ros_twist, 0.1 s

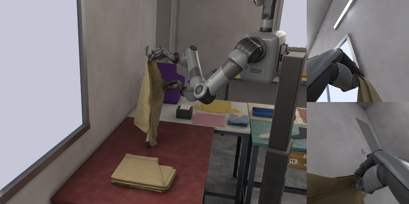R 650 -67 356, 96 12 -25, 21 -88 42, 0, tips 16 39 124, 24 52 125, 6 51 126, -13 47 121. L 645 169 582, 75 51 -42, -19 -45 -87, 0, tips 14 -40 124, 24 -52 125, 6 -52 125, -13 -47 121. Base. Camera -267 1720 911, 47 -82 -32, -86 -50 3

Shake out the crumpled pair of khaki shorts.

right_twist: {linear: {x: 0.064, y: -0.059, z: 0.157}, angular: {x: -0.62, y: -0.08, z: 0.13}}
right_gripper: {position: 0.000}
right_thumb: {thumb_x: 0.000, thumb_y: 0.000, thumb_z: 0.000}
right_index: {index_x: 0.000, index_y: 0.000, index_z: 0.000}
right_middle: {middle_x: 0.000, middle_y: 0.000, middle_z: 0.000}
right_ring: {ring_x: 0.000, ring_y: 0.000, ring_z: 0.000}
left_twist: {linear: {x: 0.033, y: 0.039, z: -0.033}, angular: {x: 0.00, y: -0.18, z: -0.38}}
left_gripper: {position: 0.000}
left_thumb: {thumb_x: 0.000, thumb_y: 0.000, thumb_z: 0.000}
left_index: {index_x: 0.000, index_y: 0.000, index_z: 0.000}
left_middle: {middle_x: 0.000, middle_y: 0.000, middle_z: 0.000}
left_ring: {ring_x: 0.000, ring_y: 0.000, ring_z: 0.000}
cmd_vel: {linear: {x: 0.000, y: 0.000}, angular: {z: 0.00}}
